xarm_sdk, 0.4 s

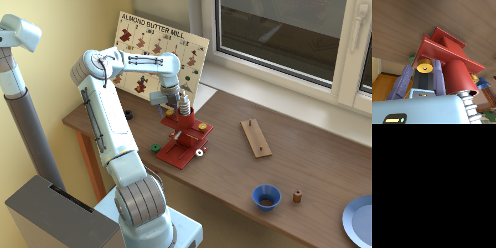R 525 248 123, -6 -12 -99, 67 -74 5, 45. Camera -475 -620 1295, 56 46 -68, 58 -81 -7
arm.set_servo_cartesian([525.2, 247.9, 123.2, 177.3, 6.9, 41.8])
arm.set_gripper_position(533)

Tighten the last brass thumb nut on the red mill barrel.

arm.set_servo_cartesian([531.1, 260.3, 123.3, 177.7, 6.8, 92.4])
